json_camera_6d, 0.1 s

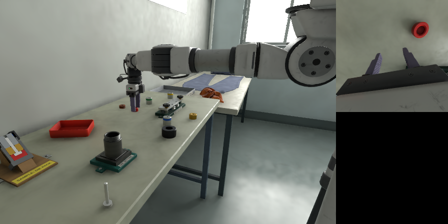R -160 -24 1001, -1 95 32, 19 -32 93, 59. Base. Camera 356, 1 -95 -33
{"arm": {"position": [-0.160, -0.024, 1.001], "rotation": [-0.982, -0.069, 0.175, 0.188, -0.317, 0.930], "gripper": 0.059}, "base": [0.000, 0.000, 0.000]}

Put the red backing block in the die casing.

{"arm": {"position": [-0.160, -0.024, 1.002], "rotation": [-0.982, -0.068, 0.175, 0.188, -0.317, 0.930], "gripper": 0.059}, "base": [0.014, -0.010, 0.000]}
